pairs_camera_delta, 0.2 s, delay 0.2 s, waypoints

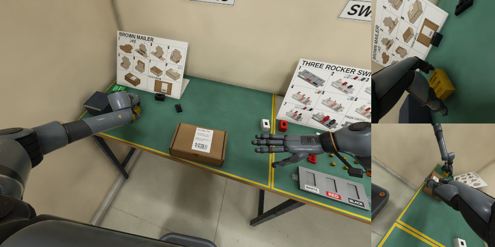R 336 125 600, -14 58 80, -93 -34 9, 47, tips 71 87 86, 33 144 96, 6 157 97, -22 148 93. L -283 -71 887, -39 45 81, -35 74 -58, 96, tips 17 13 122, 29 -105 124, 6 -107 125, -13 -40 66. Base. Head 10 52. Camera 1514, 0 -62 -79

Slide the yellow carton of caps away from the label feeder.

R: position x=+0 y=+0 z=+0 rotation rx=-0.3 ry=+0.4 rz=-0.3 grip=-1 thumb thumb_x=+0 thumb_y=+1 thumb_z=+0 index index_x=+1 index_y=+2 index_z=-4 middle middle_x=+0 middle_y=+0 middle_z=+0 ring ring_x=+0 ring_y=+0 ring_z=+0 | L: position x=+6 y=-24 z=-61 rotation rx=+0.0 ry=+0.0 rz=-0.1 thumb thumb_x=+0 thumb_y=+0 thumb_z=+0 index index_x=+0 index_y=-1 index_z=+0 middle middle_x=+0 middle_y=+0 middle_z=+0 ring ring_x=+0 ring_y=+0 ring_z=+0
